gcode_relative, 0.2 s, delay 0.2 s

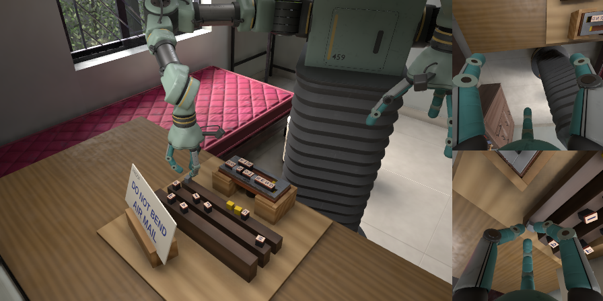R 429 -393 94, 0 1 -100, 98 -20 0, 23, tips 0 -14 147, 18 10 147, -21 12 147. L 462 110 344, 0 0 -100, 0 -100 0, 142, tips 0 82 147, 71 -41 147, -71 -41 147. Base. Camera 1075 -83 659, -78 -24 -58, -30 95 0

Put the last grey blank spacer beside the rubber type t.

T1 G91 G1 X0.4 Y-0.2 Z-6.6 A0.0 B0.0 C0.0 S21.2
